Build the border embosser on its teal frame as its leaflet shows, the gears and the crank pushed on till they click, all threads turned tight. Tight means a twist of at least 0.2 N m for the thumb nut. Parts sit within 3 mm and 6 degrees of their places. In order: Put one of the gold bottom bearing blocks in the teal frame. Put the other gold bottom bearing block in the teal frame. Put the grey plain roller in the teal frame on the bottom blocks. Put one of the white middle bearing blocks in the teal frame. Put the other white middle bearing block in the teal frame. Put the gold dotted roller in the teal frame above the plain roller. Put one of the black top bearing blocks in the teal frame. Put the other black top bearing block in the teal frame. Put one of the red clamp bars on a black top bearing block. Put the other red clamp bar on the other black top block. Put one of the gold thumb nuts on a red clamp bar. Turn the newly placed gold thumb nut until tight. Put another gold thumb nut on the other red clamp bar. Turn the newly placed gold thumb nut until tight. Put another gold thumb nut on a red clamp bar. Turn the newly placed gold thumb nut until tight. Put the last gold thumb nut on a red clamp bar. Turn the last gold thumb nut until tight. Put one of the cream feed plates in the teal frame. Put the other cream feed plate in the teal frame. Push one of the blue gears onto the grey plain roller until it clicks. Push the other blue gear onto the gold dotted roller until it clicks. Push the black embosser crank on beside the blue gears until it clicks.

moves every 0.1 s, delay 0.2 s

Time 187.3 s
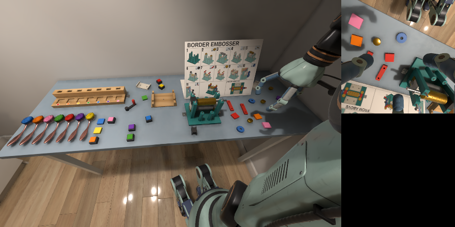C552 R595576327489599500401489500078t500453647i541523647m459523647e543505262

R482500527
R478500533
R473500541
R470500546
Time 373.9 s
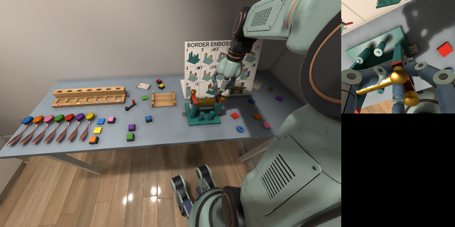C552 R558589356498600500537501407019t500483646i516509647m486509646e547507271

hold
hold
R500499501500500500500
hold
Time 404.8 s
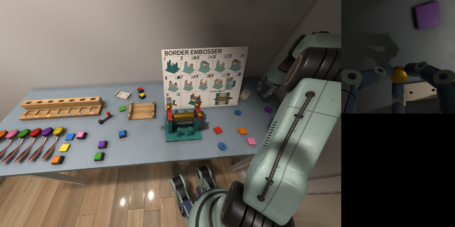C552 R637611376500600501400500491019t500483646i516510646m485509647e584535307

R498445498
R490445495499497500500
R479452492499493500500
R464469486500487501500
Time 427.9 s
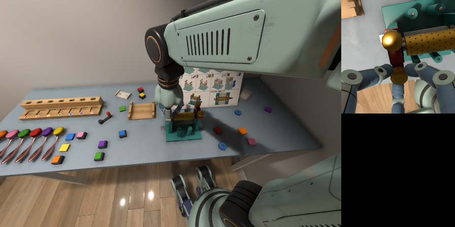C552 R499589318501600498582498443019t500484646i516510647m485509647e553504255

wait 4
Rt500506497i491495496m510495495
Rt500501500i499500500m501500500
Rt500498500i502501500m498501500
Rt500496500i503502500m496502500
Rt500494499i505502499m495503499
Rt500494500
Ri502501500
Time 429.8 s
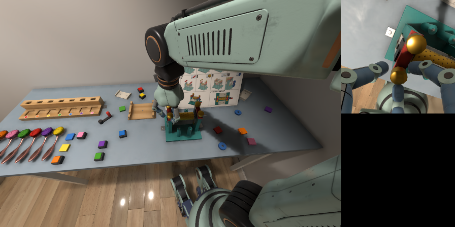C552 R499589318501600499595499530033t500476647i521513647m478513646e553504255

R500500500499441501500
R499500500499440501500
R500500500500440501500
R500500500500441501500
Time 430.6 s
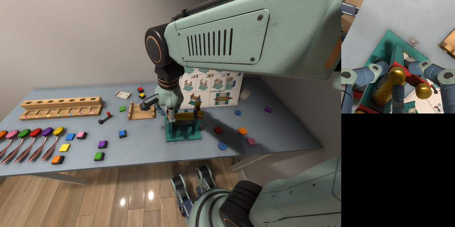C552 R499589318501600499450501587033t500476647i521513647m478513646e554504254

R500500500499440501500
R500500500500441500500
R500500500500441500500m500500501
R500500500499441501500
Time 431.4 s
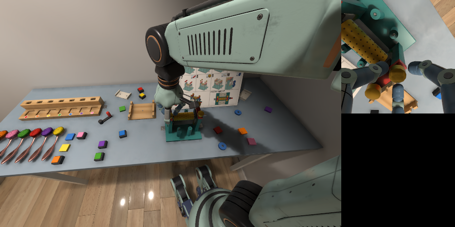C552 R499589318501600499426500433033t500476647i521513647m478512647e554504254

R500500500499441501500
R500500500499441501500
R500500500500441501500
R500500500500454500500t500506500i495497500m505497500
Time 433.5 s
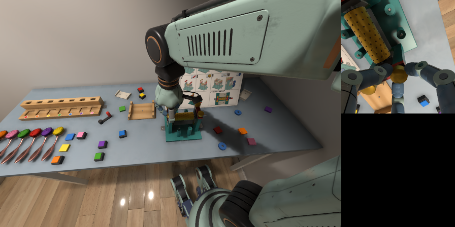C552 R499589318501600499410501456019t500483647i517509647m485507646e553504254

R499499499500559499500
R498500499501559499500i483492491
R498500499501559500500
R498499500501559500500
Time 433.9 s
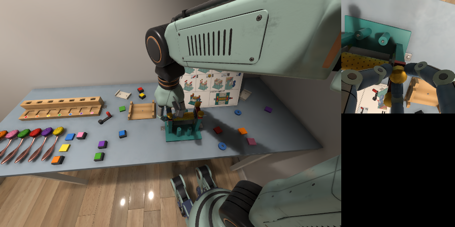C552 R499589318501600499409502542019t500482647i516509646m485507646e553504254

R498499500500560500500i485491492m517494491
R498500500501559500500
R498500500501559500500
R498499500501558500500
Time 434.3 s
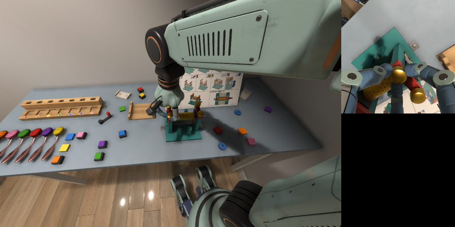C552 R499589318501600499476501597019t500483647i515509646m484507646e553504254

R498499501501560499500
R498500501501560499500
R498500501501560500500
R498499501501559500500
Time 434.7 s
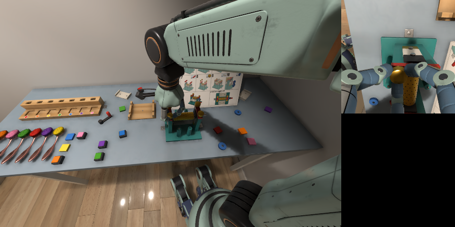C552 R499589318502600499560500580019t500483646i515510646m484508646e553504255

R499499501501560500500
R499500501501559500500
R499500501501559499500
R499499501501559499500
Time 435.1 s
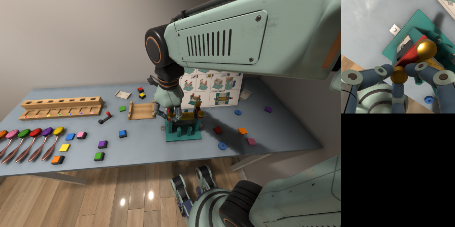C552 R499589318501600499600499503019t500484646i516510647m485508646e553504254

R500499501501545500500i484489491m517491491
R500499501500522500500
Rt500511495i486490493m515492493
Rt500509496i488491494m513494494
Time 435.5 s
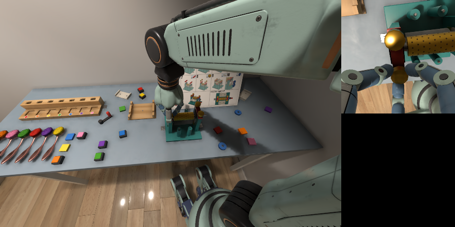C552 R499589318501600499582499443019t500484646i516510647m485509646e553504255

Rt500511495i486490492m515492492
Rt500506497i492495496m508496496
Rt500501500i499500500m500500499
Rt500498500i502501500m498501500
R500500500t500496500i503502500m497502500
Rt500493499i505502499m495503499
Rt500494500
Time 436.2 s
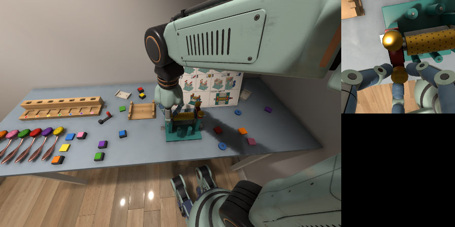C552 R499589318501600498582498443024t500482647i518512647m483510647e553504255

Ri502500500m497502500
hold
R500500500500488500500
R500500500500467501500
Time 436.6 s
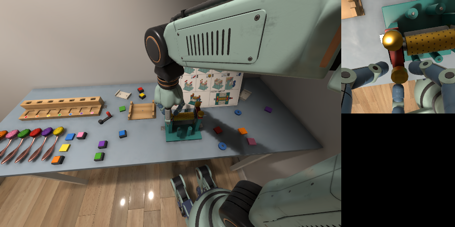C552 R499589318501600498584498445033t500476646i522513647m478513647e553504255

R500500500499452501500
R500500500499446500500
R500500500500445500500
R500500500500446501500
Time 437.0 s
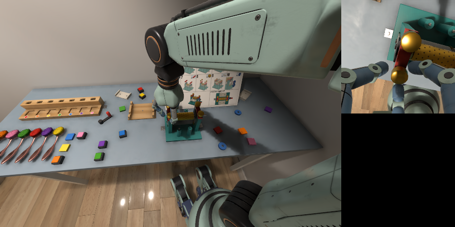C552 R499589318501600498600499503033t500476646i521512647m478513647e553504255

R500500500499446501500
R500500500499446500500
R500501500499445500500
R500500500499445501500
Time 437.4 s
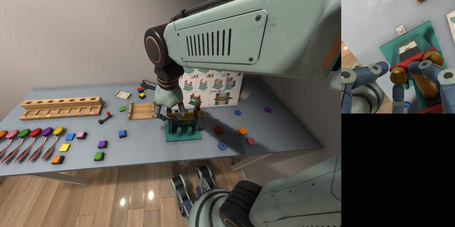C552 R499589318501600499559500581033t500476646i521512647m478513647e553504254

R500500500499446501500
R500500500499446501500
R500500500499446500500
R500500500500445500500
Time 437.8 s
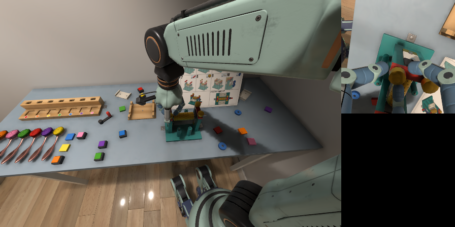C552 R499589318501600499491501600033t500476646i521512647m478513647e553504254

R500500500500446501500
R501500500499446501500
R500500500499445500500
R500500500499446500500
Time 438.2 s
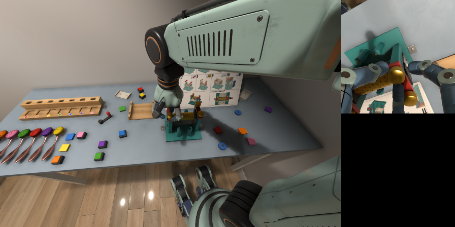C552 R499589318500600499415501553033t500476646i521512647m479512647e554504254

R500500500499446500500
R500500501500446501500
R500500500500446501500
R500500500499445500500
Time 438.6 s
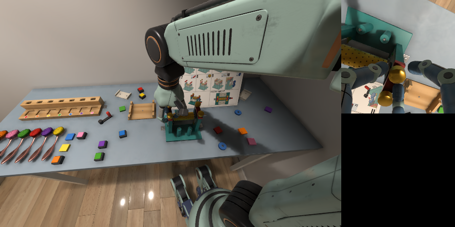C552 R499589318500600499401500485033t500476646i521512647m479513647e554504254

R500500500499457500500t500505500i495497500m504497500
R500500500500480500500
R500500500t500505500i495497500m504497500
Rt500505500i495497500m505497500
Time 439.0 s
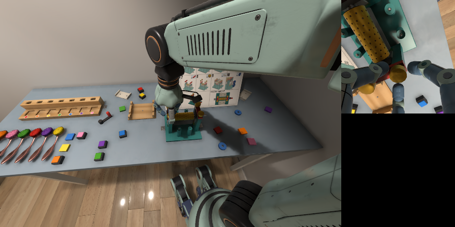C552 R499589318501600499426500432026t500479647i518511647m481511647e553504254

Rt500499500i499499499m505497500
Rt500499500m505497500
Rt500505498i494496497m504498498
Rt500513495i485491493m512493493
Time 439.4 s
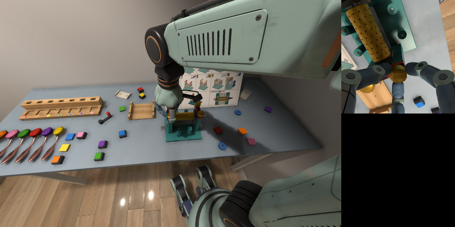C552 R499589318501600499426500432021t500480647i517509647m486508647e553504254

Rt500517493i479488489m517490489
Rt500515493i480489489
R500500500500512500500
R500500500500534500500
R500500500501548500500
R500500500501553499500t500515493i480488489m518490489
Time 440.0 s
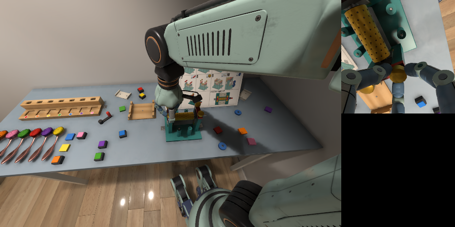C552 R499589318501600499413500451019t500482647i516509647m486508646e553504254

R499500499500554499500t500517491i478487486m520489487
R499500499500554500500t500519490i476486484m522487485
R499500499501554500500t500520489i475486484m523487484
R499500499501553499500
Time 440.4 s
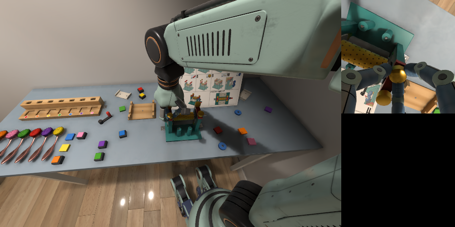C552 R499589318501600499402501519019t500481647i515509646m486507646e553504254

R499500499501554500500
R499500499501553500500
R499499499500554500500
R498499500500554500500t500520490i477485485m524488485
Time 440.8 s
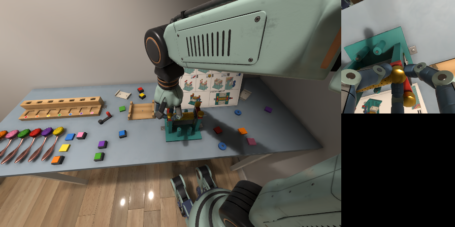C552 R499589318501600500454501589018t500482646i514510646m485507646e553504254

R498500500501554500500
R498500500501552500500
R498499500500553500500
R498500500500554499500
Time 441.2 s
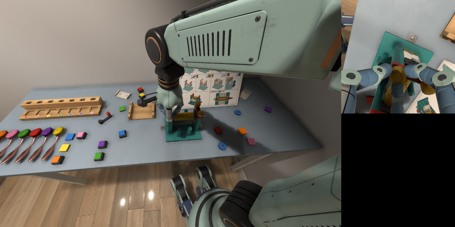C552 R499589318501600499532500595018t500482646i514510646m485508647e553504254

R498500500501553499500
R498500501501554500500i476485484m524486484
R498500501501543500500
R498500501500520500500t499518491i473490484m521481484
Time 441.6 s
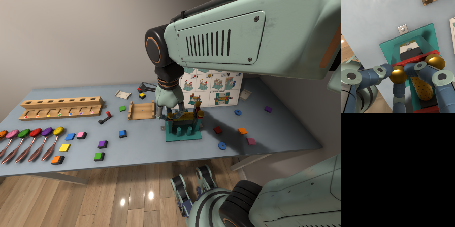C552 R499589318501600499590500543019t500483646i517506647m488512646e553504255

Ri471492484m519478484
Ri471493484m517477485
R499499501501500500500i471494484m517476485
Ri471495484m517475485
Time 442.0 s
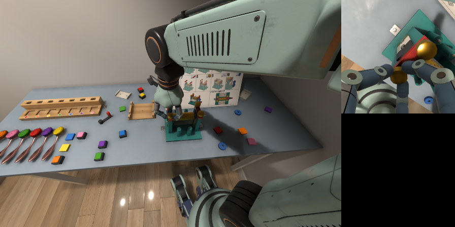C552 R499589318501600498597500526018t500484646i517504646m489514646e553504255

R499500500500500500500
Rt500509496i486496493m511489493
Rt500499500i500499500m501500500
Rt500498500i502501500m498501500
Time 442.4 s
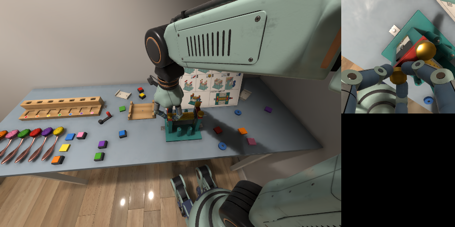C552 R499589318501600499597499526018t500484646i516505646m488514647e553504255

Rt500496500i503502500m496501500
Rt500493500i505505500m493501500
R500500500t500494500i504506500m493499499
Rt500497500i502505500m494497499
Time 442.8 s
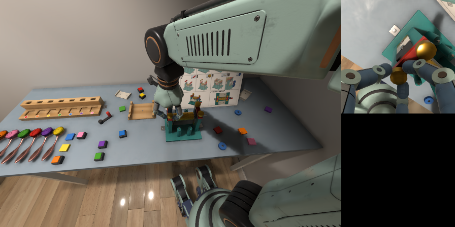C552 R499589318501600499597499526025t500480646i519506646m485516647e553504255

Rm497497500
R500500500500490500500
R500500500500474500500i500501500m500499500
R500500500500463500500m500499500
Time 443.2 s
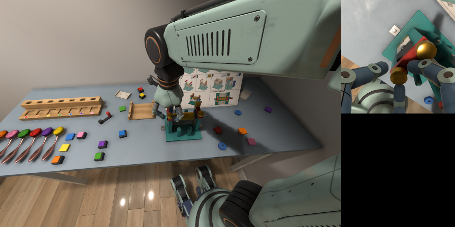C552 R499589318501600499595499532033t500476646i522511646m479513647e553504255

R500500500499459501500
R500500500499467501500t500504500i497498500m504497500
R500500500500485500500
R500500500500496500500t500504500i496498500m504497500
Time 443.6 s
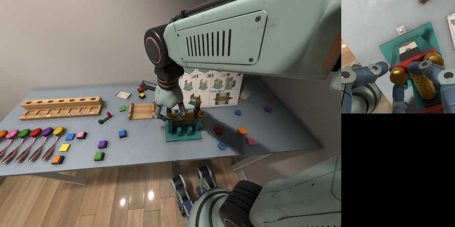C552 R499589318501600499569500573033t500476646i521512646m479513647e553504254

Rt500504500i496498500m504497500
Rt500504500i496498500m500499500
Rt500504500i496498500
Rt500499500i500499500m502499499
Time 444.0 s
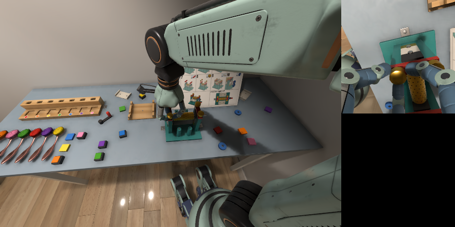C552 R499589318501600499563500578022t500482647i516509647m482510647e553504254

Rt500511495i486492492m517490491
Rt500520489i476486483m528484482
Rt500522488i474485482m529483481
R500500500500503500500
R500500500500509500500
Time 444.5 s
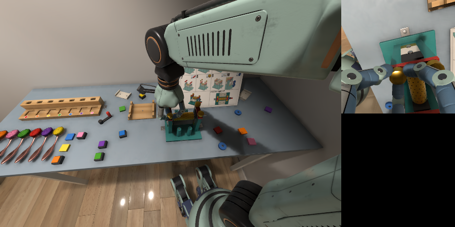C552 R499589318501600499563500578018t500484646i514508646m484510646e553504254

R500500500500512499500m527484482
R499500500500512499500i474487483m526483482
R499500500500511500500t500523486i470487479m528480478
R499499501501510501500t500526484i467485475m531478474
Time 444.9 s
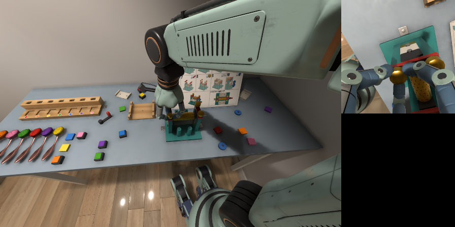C552 R499589318502600498574500568018t500484646i516506646m486511646e553504255

R499499501501510500500t500528482i463484471m533475471
R499499501500510500500i463485471
R499499501500509500500i463486471m531474471
R500499500500508500500i463487471m531472470
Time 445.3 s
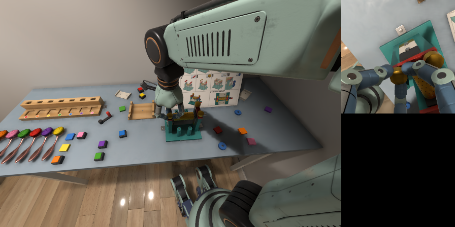C552 R499589318501600498584500555018t500484645i516504645m487513646e553504255

R500499500500508500500
R500499501500508500500i462489471
R499499500501507500500i461490471m529470471
R499499500501507500500
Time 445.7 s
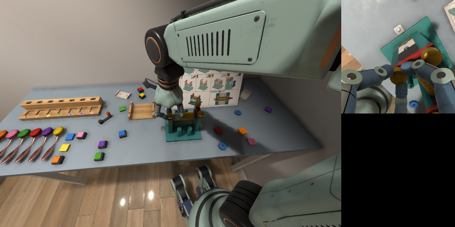C552 R499589318501600498589500546018t500484645i516504645m488513646e553504255

R500499500500508500500i461491471m529469470
R500499500500508500500
R500499500500507500500t501527482i461492471m528468470
R500499500500507500500
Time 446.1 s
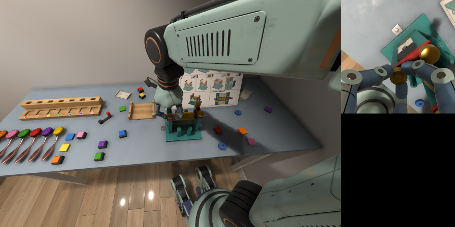C552 R499589318501600499593499537018t500484645i516504645m487513646e553504254

R500499500500507500500t501527482i460493472m528467470
R500499500500507500500
R500499500500505500500t501527483i460494472m527466470
hold
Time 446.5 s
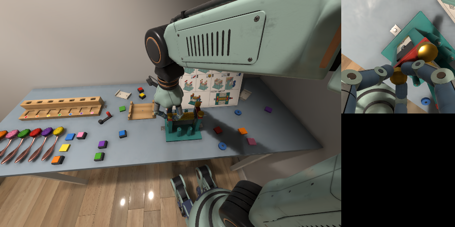C552 R499589318501600498596499528018t500484645i516505645m487513646e553504255

Rt501527482m527465469
hold
Rt501527482i460495471
R499499500500505500500t501527482i460495472m527465469
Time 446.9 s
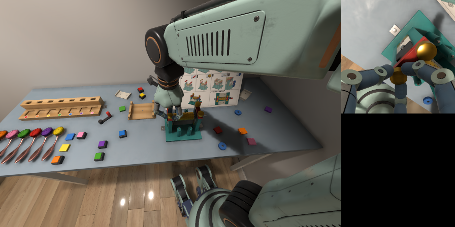C552 R499589318501600498596499527018t500484645i516505645m486512646e553504255

R500499500500510500500t501527482
R500499500501510500500t501527482i459495472
R500499500501506500500t501527482i459496472m527465469
R500499500500503500500t502527483
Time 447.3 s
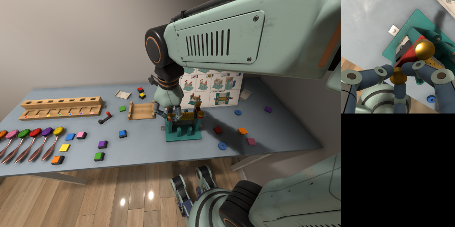C552 R499589318501600499598499518017t500484645i515505645m486511646e553504255

Rt502527483
Rt502527483i459496472
Rt501515493i476494487m520483487
Rt500500499i500499500m501501500
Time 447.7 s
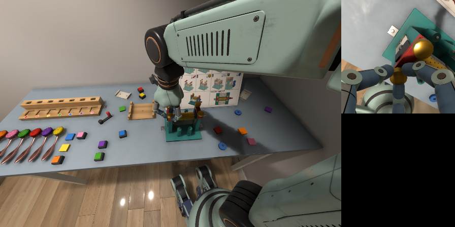C552 R499589318501600499599499517017t500484645i515506645m484510646e553504255

Rt500498500i502501500m499502500
Rt500496500i503502500m497502500
Rt500490500i508507499m492503499
Rt500488500i509509500m491503499
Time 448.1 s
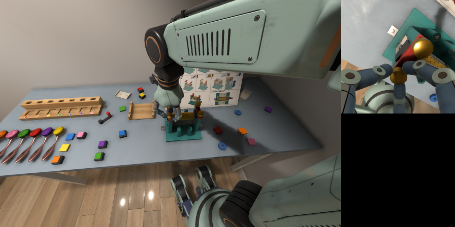C552 R499589318501600499599499516025t500481645i518507646m482513647e553504255

Rt500492501i506507501m493502500
hold
R500495500t500489501i510506501m490505501
R501485500500499500500t500477500i520512500m480511500
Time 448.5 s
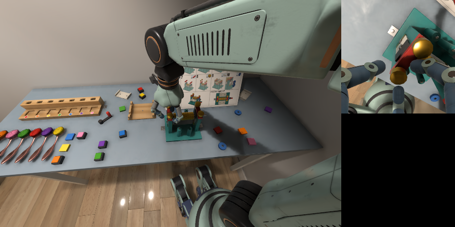C552 R499589318501600499599499516042t500471646i525514646m475515646e553504255

R509478504500495500500t500467500i529517500m471516500
R521479510499489500500t500472500i525515500m475515500
R533484516499483500500
R544492521499477499500i507504499m493504499
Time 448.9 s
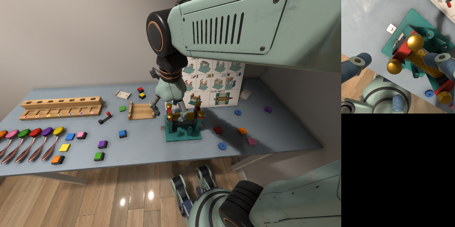C552 R504581321501600498597500524102t500440647i551529647m449529647e554503252

R551497525499474499500
R552500526498473499500
R553501526498472498500
R554501526499472498500
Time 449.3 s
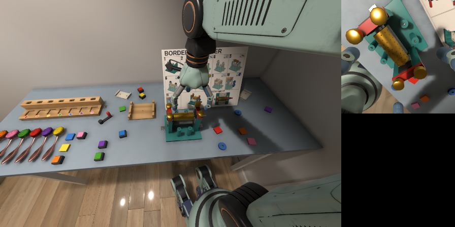C552 R524579331501600497582501557117t500433647i558533647m443533647e550503250

R552500526499473499500
R552500526499473499500
R553501526498472499500
R553501526498472499500
